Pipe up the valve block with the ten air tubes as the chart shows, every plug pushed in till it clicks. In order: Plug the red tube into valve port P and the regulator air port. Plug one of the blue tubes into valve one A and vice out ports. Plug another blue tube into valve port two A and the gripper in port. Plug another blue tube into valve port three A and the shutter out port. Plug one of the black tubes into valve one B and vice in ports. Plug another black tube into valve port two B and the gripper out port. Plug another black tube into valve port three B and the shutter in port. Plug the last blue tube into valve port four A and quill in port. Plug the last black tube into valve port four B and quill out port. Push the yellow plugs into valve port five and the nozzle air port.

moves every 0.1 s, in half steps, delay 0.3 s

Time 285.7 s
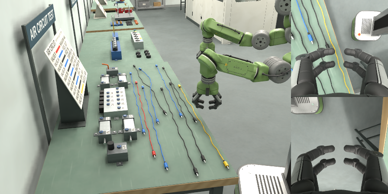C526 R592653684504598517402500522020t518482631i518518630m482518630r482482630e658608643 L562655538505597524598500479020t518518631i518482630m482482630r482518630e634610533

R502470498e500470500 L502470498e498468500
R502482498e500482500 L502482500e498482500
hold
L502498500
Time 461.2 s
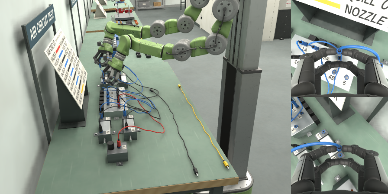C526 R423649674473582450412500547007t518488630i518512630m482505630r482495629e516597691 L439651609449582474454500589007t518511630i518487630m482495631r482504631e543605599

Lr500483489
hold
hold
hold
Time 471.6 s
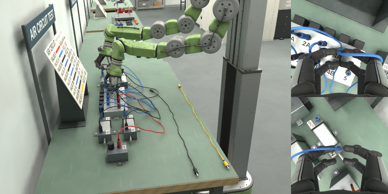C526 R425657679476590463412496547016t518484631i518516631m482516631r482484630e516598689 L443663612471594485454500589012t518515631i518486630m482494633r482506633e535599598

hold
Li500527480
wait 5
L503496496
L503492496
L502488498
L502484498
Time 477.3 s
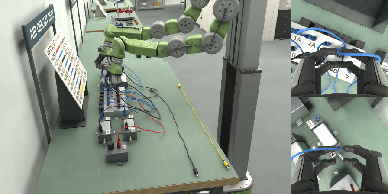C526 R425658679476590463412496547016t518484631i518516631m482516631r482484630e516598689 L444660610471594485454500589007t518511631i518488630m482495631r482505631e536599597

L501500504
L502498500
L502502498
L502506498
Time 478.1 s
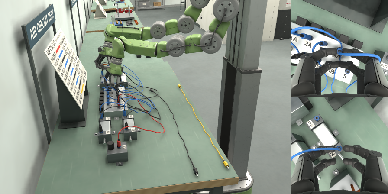C526 R425657679476590463412496547016t518484631i518516631m482516631r482484630e516598689 L443661612471594485454500589007t518511631i518488630m482495631r482505631e535598598

hold
L503508496
L503512496
L505514497
hold
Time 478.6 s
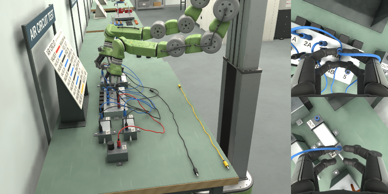C526 R425657679476590463412496547016t518484631i518516631m482516631r482484630e516598689 L443661612470594485454500589007t518511631i518488630m482495631r482505631e535599598

L505510497
Li500527479r500472476
L504506499t500486491i500521486m500520484r500480484
L504502499t500496497i500508495m500503495r500497494
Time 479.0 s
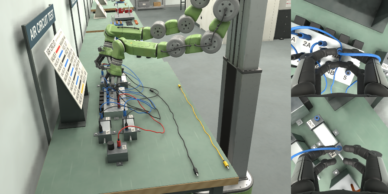C526 R425657679476590463412496547016t518484631i518516631m482516631r482484630e516598689 L443662612470594485454500589007t518511630i518488630m482495631r482505631e535599598

L503500496503502496500t500504500i500498500m500490499r500510499
L505500497503502492500t500505500i500496500m500489500r500511500
L510498500507500483500t500505501i500495501m500491502
L515498505513498474500t500503500
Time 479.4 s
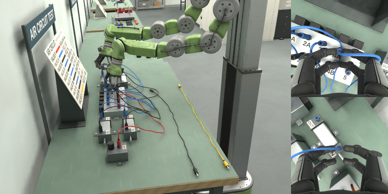C526 R425658679476590463412496547016t518484631i518516631m482516631r482484630e516598689 L443662612471594485454500589008t518512630i518488630m482495629r482506630e535599598

L517500507516500470500t500501500i500497501
L517508507516500470500t500499500e450464497
Re496502499 L513512506515500472500i500499500e448472496
Re496496499 L509512508512500478500i500501500e451476499
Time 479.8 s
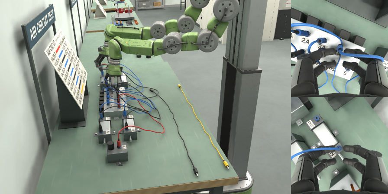C526 R425657679476590463412496547016t518484631i518516631m482516631r482484630e516598689 L445663613484598491454501589018t518517631i518483631m482485631r482516630e530595598

L504508503506500487500
L504504501
L501502504
L500500510i500501500
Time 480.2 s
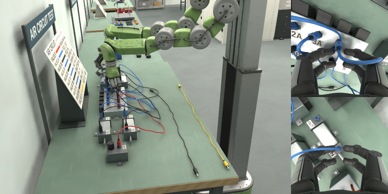C526 R425658679476590463412496548016t518484631i518516631m482516631r482484630e517598689 L447665615502600501455501589018t518516631i518483631m482485631r482516631e521588597

L497498514m500499500
L495498513500500502500
L497494508499500504500
L502488500499500508500
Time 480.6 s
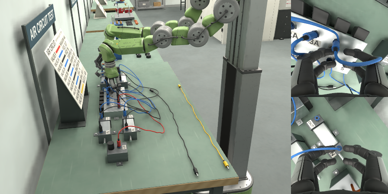C526 R425657679476590463412496547016t518484631i518516631m482516631r482484630e517598689 L447666616504600501455501589017t518516631i518483631m482485631r482516630e518586598

L508484489496500511500
L512484480493500515500
L509486475490500521500
L502490476487500526500
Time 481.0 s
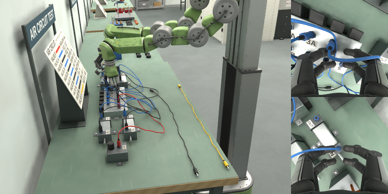C526 R424658679476590463412496547016t518484631i518516631m482516631r482484630e516598689 L445665618500600500455500589016t518516631i518484631m482484631r482516630e519586599

L493494480485500528500
L486498485485500526500
L489500492490500519500
L495500495494500513500
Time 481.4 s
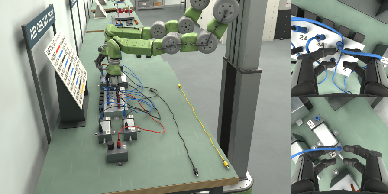C526 R425657679476590463412496547016t518484631i518516631m482516631r482484630e516598689 L445662613483598492455500589016t518516631i518484631m482484631r482516630e529595598

hold
hold
hold
Lt500497500i500503500m500503500r500497500
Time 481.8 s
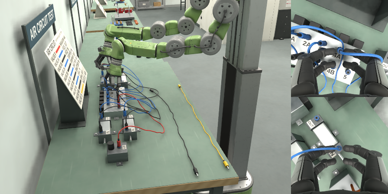C526 R425658679476590463412496547016t518484631i518516631m482516631r482484630e516598689 L443662612472595486455500589016t518516631i518484631m482484631r482516630e535600598

Lt500495500i500505500m500505500r500495500
Lt500495500i500505500m500505500
Lt500501500i500505500m500505500r500495500
Li500500499m500505500r500495500
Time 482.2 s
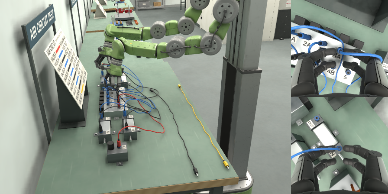C526 R425657679476590463412496547016t518484631i518516631m482516631r482484630e516598689 L443662612471594485455500589013t518515631i518485631m482485631r482515630e535600598

Lt500502499m500505500r500495500
Lm500505500r500495500
Lm500505500r500495500
Lm500506500r500495500
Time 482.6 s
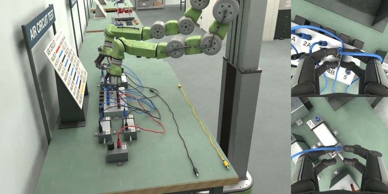C526 R425657679476590463412496547016t518484631i518516631m482516631r482484630e516598689 L443662612471594485455500589011t518515631i518488631m482491631r482509631e535600598

Lm500506499r500494499
Lt500495498i500505497m500507495r500493495
Lt500487493i500516490m500517486r500482486
Lt500482489i500525483m500526477r500474478
Lt500481488i500526481m500528476r500472476
Lr500473477
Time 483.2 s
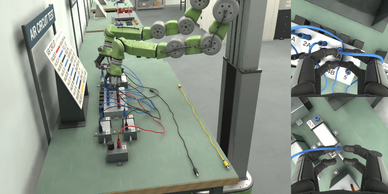C526 R425657679476590463412496547016t518484631i518516631m482516631r482484630e516598689 L443662612471595485455500589011t518515630i518488630m482494633r482506632e535600598

Li500527480
Lt501481487r500472477
hold
hold
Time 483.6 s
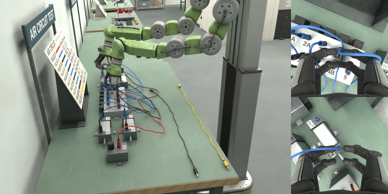C526 R425657679476590463412496547016t518484631i518516631m482516631r482484630e516598689 L443662612471595485455500589008t518512630i518488630m482495631r482505630e535600598

hold
hold
hold
L502504498
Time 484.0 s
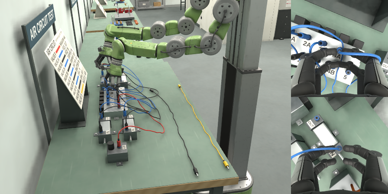C526 R425657679476590463412496547016t518484631i518516631m482516631r482484630e516598689 L443662612471595485455500589007t519511630i518488630m482495631r482505631e535600598

L502510498
L503516496
L501522496
L503524496
L503526496
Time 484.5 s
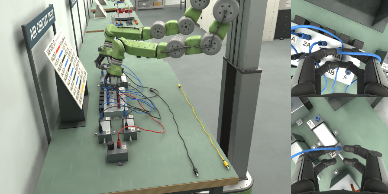C526 R425657679476590463412496547016t518484631i518516631m482516631r482484630e516598689 L443662612471594485454500589007t519511630i518488630m482495631r482505631e535600598

L505528497
L505528497
hold
hold
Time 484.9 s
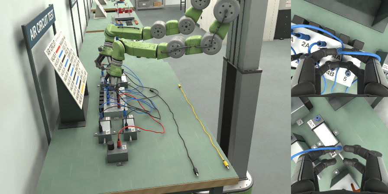C526 R425657679476590463412496547016t518484631i518516631m482516631r482484630e516598689 L442663612470594485454500589008t519511630i518488630m482495631r482505631e535600598

hold
L509524496503500492500
L509522496504500489500
L509520498504500489500
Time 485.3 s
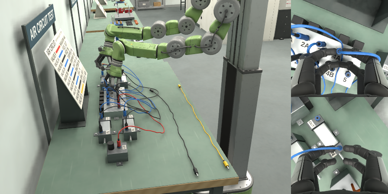C526 R425657679476590463412496547016t518484631i518516631m482516631r482484630e516598689 L442664612469594485454500589008t519511629i518487630m482495631r482505631e535601598

L509518498504500491500
L511520498504500491500
L511520496504500491500
hold
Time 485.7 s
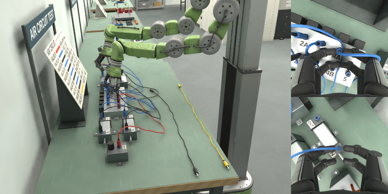C526 R425657679476590463412496547016t518484631i518516631m482516631r482484630e516598689 L442664612473595486454500589008t519511629i518487630m482495631r482505631e533600598

hold
hold
Rm500501500r500499500 L507514497500500498500t499482488
R502498498 L505506497500500500500t499487492i500522487m500520484r500480485
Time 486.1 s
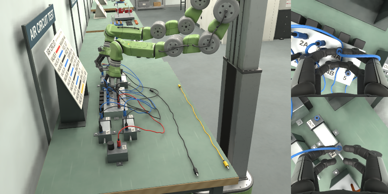C526 R425657679476590463412496547016t518484631i518516631m482516631r482484630e516598689 L443664612476596488454500589008t519511629i518487630m482495631r482505631e532598598

L505504497t499497498i500508496m500503495r500497495
L503500496t500504500i500497500m500490499r500510499
Lt500506501i500496500m500489500r500512500
L502496498i500495501r500510502
R504494499 L506484501500500500500t500503501i500496501
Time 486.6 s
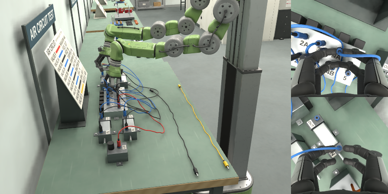C526 R425657679476590463412496547016t518484631i518516631m482517631r482483631e516598689 L443664612475596487454500589008t519511630i518488630m482494630r482505630e533599598

R506490501 L510470502t500501501i500497501
R509482506 L514454503500502500500
R511474508 L516436501498506498500m500498500r500502500
R511468508 L518410489495518493500t500501499
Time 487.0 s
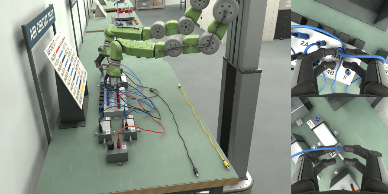C526 R425657679476590463412496547016t518484631i518516631m482517631r482483631e517598689 L443663612475596488454500589018t519517631i518483630m482484630r482516630e533598598

R513464508502498500500t500499500i500501500 L522398469494530489500t500500499m500499500r500501500
R516456503504494499500 L539426434493536484500i500501500
R521450496508490499500t500498500m500501500r500499500 L557466403493538484500
R532448483514486499500i500501500 L566492386493536484500e542524451
